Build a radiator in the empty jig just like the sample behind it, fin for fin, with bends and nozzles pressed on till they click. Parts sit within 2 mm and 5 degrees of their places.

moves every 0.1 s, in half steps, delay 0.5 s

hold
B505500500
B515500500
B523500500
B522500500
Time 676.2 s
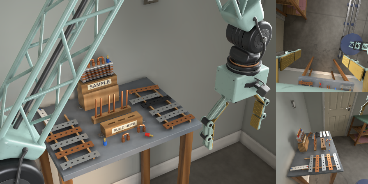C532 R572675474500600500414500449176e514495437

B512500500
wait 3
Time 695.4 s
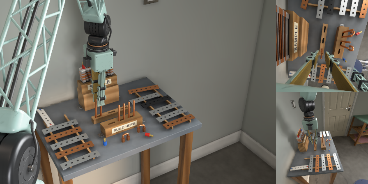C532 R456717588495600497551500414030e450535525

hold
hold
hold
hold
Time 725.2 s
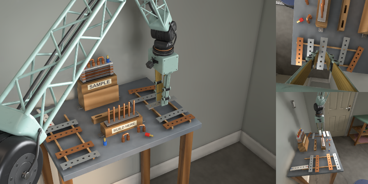C532 R522724606501600502449499586031e488557528

R424450440
R426454433
R431466426
R440482420
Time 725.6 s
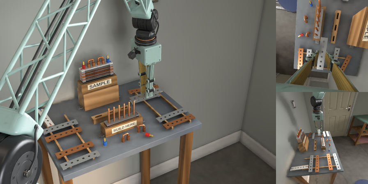C532 R504711599502600502449499586031e476539522

R455504433495500503500
R475522457
R491530481
R499524494
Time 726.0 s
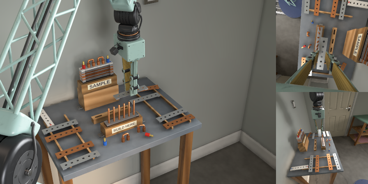C532 R488701585502600502449499586031e466524513

R500510500
hold
hold
hold
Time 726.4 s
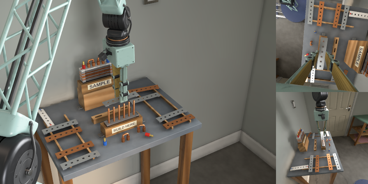C532 R481704575501600501449500586031e463521511

R502512500499502502500
R504526501
R504538501
R502540501
R500556500
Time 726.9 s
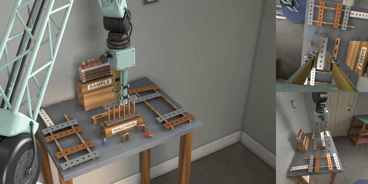C532 R481706575500600500449500586031e464522512

R498570500
R498562500
R500540500
R500518498
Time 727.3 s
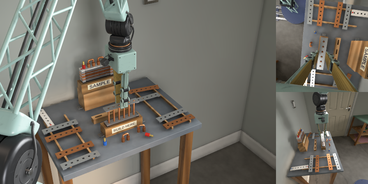C532 R482712575499600499450501586031e466528516

R500504500
hold
hold
R500502500500500500513
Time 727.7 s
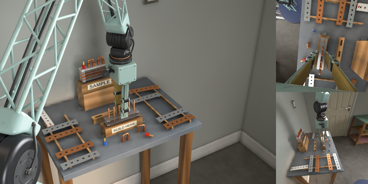C532 R482725575499600499450501586031e467537523

hold
hold
hold
R500498500
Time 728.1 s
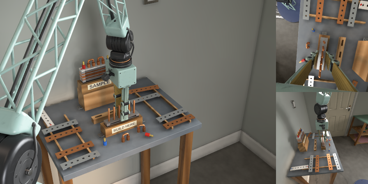C532 R482726575499600499450500586031e467537523

hold
R500490500
R500476500
R515468511
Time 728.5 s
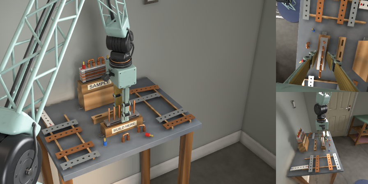C532 R482726575499600499450500586044e467537523

R540468527
R568480541
R586490543
R598502538500498500500
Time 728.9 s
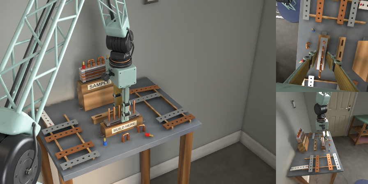C532 R482724575499600499450500586044e467535521

R603508533
R602510523
R604514514503500497500
R606518503
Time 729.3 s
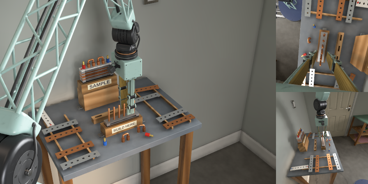C532 R492718581499600499450500586044e474536520

R606522495503498495500
R602526488
R594534479
R573536478503500497500
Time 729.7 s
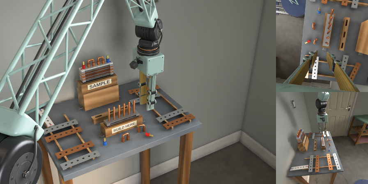C532 R514720587498600498449501586044e488545521

R543536483
R519528491
R503518497501500496500
R500510498
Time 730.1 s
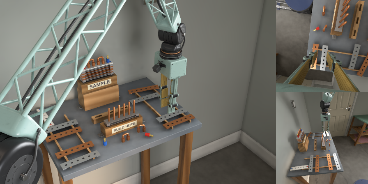C532 R536725586498600499448500585044e501553518

hold
hold
hold
R498510500
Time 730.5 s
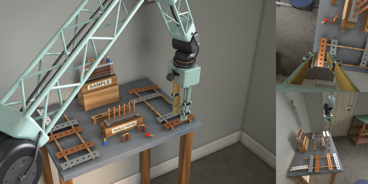C532 R545732583499600500448499585044e506557518

R498520500
R498522500
R500518500
R500512500
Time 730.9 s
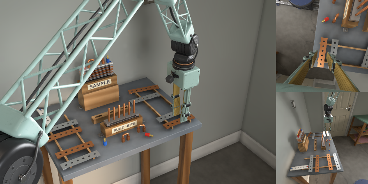C532 R545732583500600500448500585044e506557518

R500508500
hold
R500502500500500500478
hold
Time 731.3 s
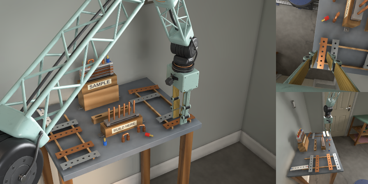C532 R544736583500600500448500585044e506560520

hold
hold
R500496500
R498482500
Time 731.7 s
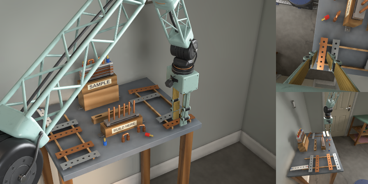C532 R544737583500600500448500585044e507561520

R494462499
R468440497
R441428494500500500500
R421428488
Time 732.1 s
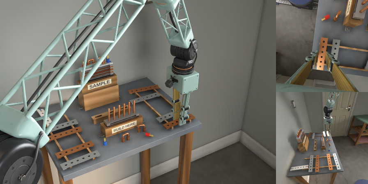C532 R544738583500600500448500585031e507561520

R412434486
R406440488
R405442488497502503500
R405444488
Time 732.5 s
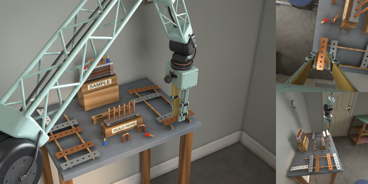C532 R540728582500600501448499585031e501550517

R402448487
R400452487
R398460488
R398472488
